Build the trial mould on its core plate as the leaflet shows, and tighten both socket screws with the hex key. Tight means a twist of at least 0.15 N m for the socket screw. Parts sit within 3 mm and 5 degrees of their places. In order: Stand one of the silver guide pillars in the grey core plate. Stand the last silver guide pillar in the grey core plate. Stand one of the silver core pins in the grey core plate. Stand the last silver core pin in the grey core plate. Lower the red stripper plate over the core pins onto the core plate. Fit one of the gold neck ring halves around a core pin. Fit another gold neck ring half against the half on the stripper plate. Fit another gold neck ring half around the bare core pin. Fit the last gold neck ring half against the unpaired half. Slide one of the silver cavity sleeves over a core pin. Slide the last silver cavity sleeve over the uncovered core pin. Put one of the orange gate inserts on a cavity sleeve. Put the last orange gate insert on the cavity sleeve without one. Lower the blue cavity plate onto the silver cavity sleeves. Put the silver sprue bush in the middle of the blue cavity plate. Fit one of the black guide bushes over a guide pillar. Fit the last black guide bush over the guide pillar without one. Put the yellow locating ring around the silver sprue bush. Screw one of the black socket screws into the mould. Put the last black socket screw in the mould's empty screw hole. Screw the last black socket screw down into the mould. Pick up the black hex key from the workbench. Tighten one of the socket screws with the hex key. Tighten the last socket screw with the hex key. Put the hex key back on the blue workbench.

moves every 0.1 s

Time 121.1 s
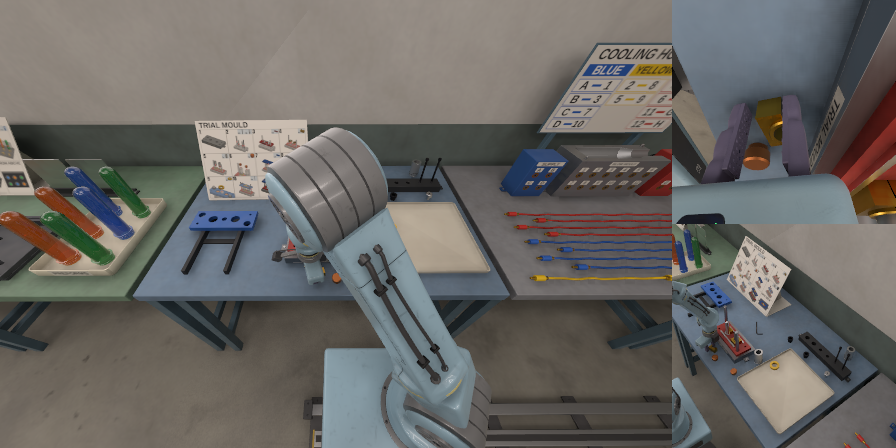C547 R480651340500600500472500596030e495534294 E500547

R500491502
R500484501
R500482500
R500486500
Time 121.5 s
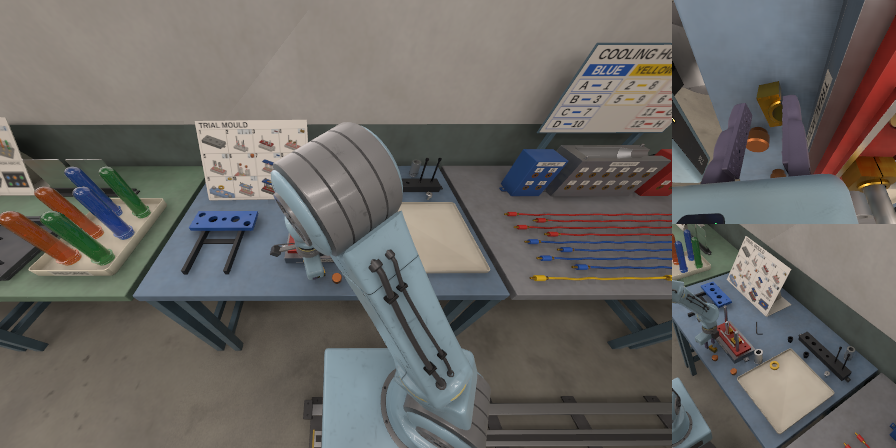C547 R480645341500600500472500596030e498531291 E500547

R500492500
hold
hold
R500497499500494500523
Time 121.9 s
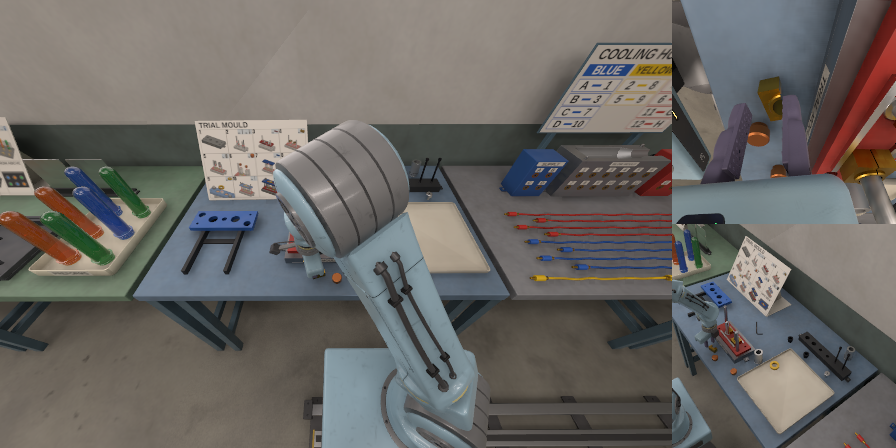C547 R480643341500600500471500596030e499530290 E500547

R499493498501487500500
R500492498503480500500
R500494497504474500500
R500496496504471500500
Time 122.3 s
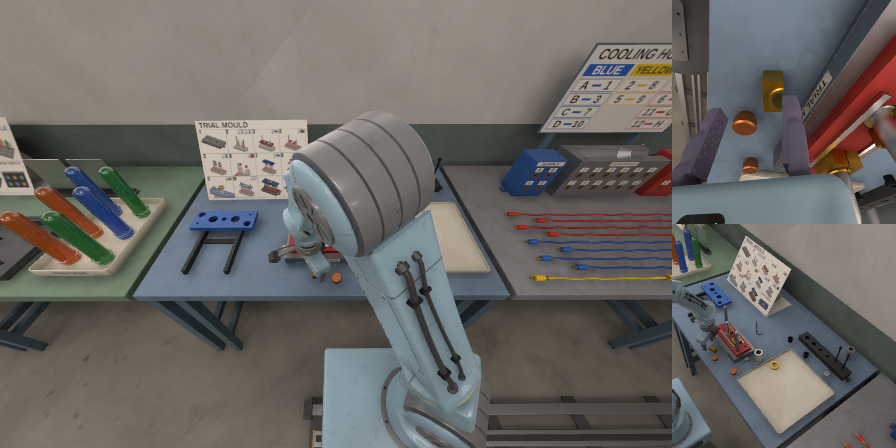C547 R480640339499600504441496580053e503528288 E500547

R499497496504469500500
R499498496505470499500
R499498496505470499500
R499498496505469498500
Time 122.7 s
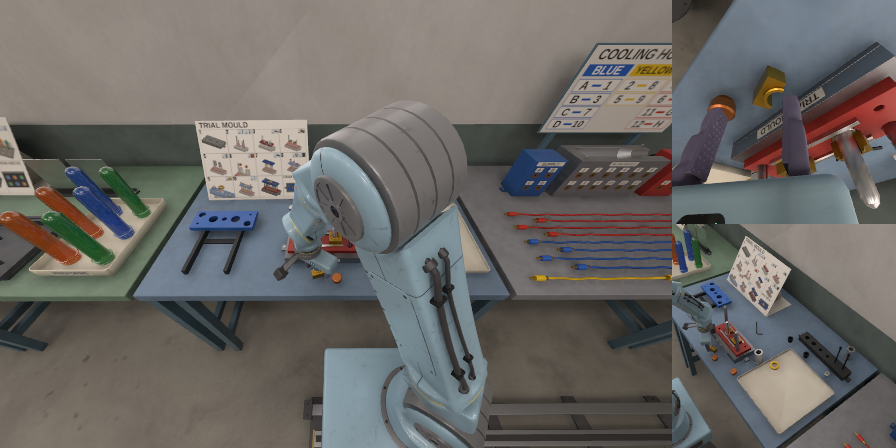C547 R480639338497599510411493544053e507526287 E500547

R500499496505470497500
R499499495505471497500
R499500496505470497500
R500501496505471497500
